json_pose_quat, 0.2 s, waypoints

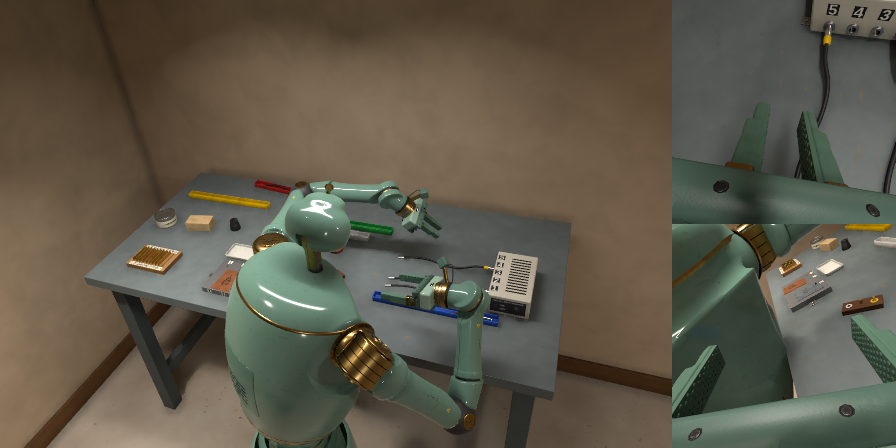R 341 -48 200, -51 85 -13, 85 46 -25, 110. L 663 159 118, 56 -47 -68, -77 -60 -22, 25. Base. Camera -281 -935 1196, 38 72 -58, 85 -52 -10
{"right": {"position": [0.341, -0.048, 0.200], "rotation": [0.610, -0.452, -0.601, -0.251], "gripper": 0.110}, "left": {"position": [0.663, 0.159, 0.118], "rotation": [0.079, 0.804, -0.438, 0.394], "gripper": 0.025}, "base": [0.000, 0.000, 0.000]}

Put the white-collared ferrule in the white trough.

{"right": {"position": [0.341, -0.048, 0.201]}, "left": {"position": [0.656, 0.105, 0.105], "rotation": [0.106, 0.807, -0.436, 0.382]}}
